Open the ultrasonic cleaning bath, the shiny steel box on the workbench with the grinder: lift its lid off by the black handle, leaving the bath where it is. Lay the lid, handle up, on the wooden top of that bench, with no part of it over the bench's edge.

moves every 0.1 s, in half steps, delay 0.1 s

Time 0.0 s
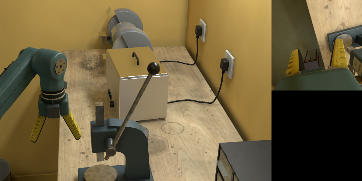C527 R450675521500600500599500513092e402640469

hold
R500496500
R500484500e500484500
R500470500e500468500
R500458502e500460500
R500450500e502458502
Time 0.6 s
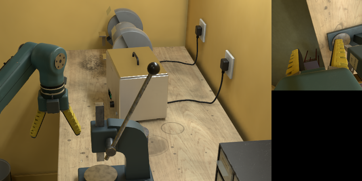C527 R450669521500600500599500513092e402634469

R500452500e502458502
R500460500e500460500
R500464500e500460500
R500460500e500460500
R500460500e500460500
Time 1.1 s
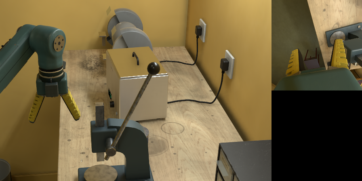C527 R450658521500600500599500513092e402625469

R500460500e500460500
R500462500e500462500
R500464500e500464500
R500468500e500466500
R500476500e498468498
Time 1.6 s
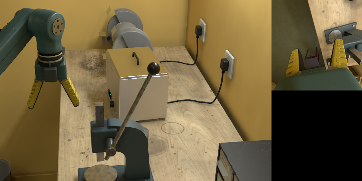C527 R450646521500600500599500513092e402612469

R500488500e498480498
hold
hold
hold
hold
hold
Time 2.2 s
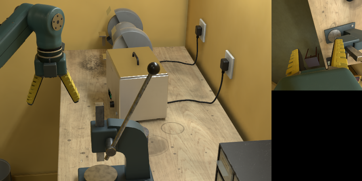C527 R450645521500600500599500513092e402610469

B504500500
B511500500
B519500500
B528500500
B536500500
B543500500
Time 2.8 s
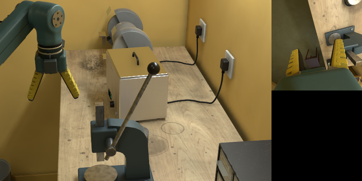C527 R449645529500600500599500513092e401610476

B549500501
B555500501
B559499500
B563499500
R500500500 B566500500
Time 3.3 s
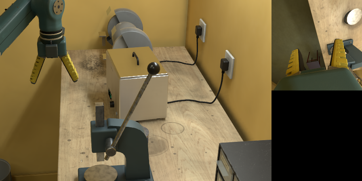C527 R446645560500600500599500513092e397610511

B569500500
B570500500
B569500501
B568500501
B566499500
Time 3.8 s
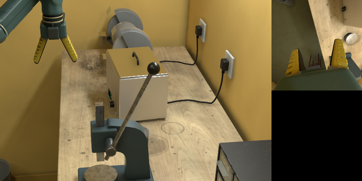C527 R440645598500600500599500513092e391610549

B563499500
B559500500
B554500501
B548500501
B542500500
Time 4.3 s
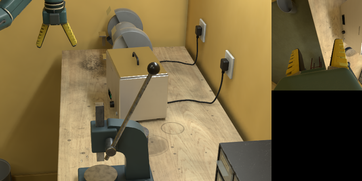C527 R436645630500600500599500514092e387610580

B535500500
B527500500
B519499500
B511499500
hold
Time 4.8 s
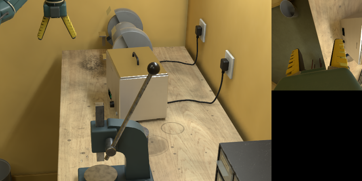C527 R434645645500600500599500514092e386610593

hold
hold
hold
hold
R514500498500500500460
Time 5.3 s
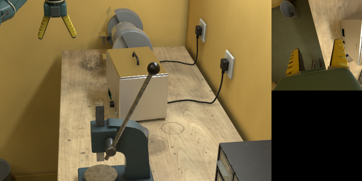C527 R434645646500600500599500514092e386610593

R529502494500500500460
R550502489500498500460
R567502485500498500460
R583502482500498500470
R592504479
